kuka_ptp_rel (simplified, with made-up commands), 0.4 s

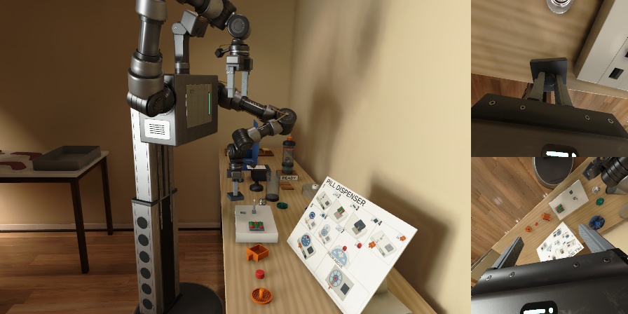R joints 161 19 -121 121 -50 55 -166, 361 -137 571, 0 0 -100, 0 100 0, 110. L joints 74 8 -127 136 -73 -39 62, 242 154 81, 0 0 -100, 42 -91 1, 20. Torso joints 899. Base. Camera 756 -1108 630, -37 89 -26, 92 39 2

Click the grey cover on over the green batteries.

R: PTP_REL {A1 -0.07, A2 -0.37, A3 0.16, A4 -0.28, A5 0.03, A6 0.12, A7 0.17}
L: PTP_REL {A1 6.95, A2 -9.61, A3 5.84, A4 -8.00, A5 3.11, A6 12.67, A7 -4.90}
L: GRIP(10.2)
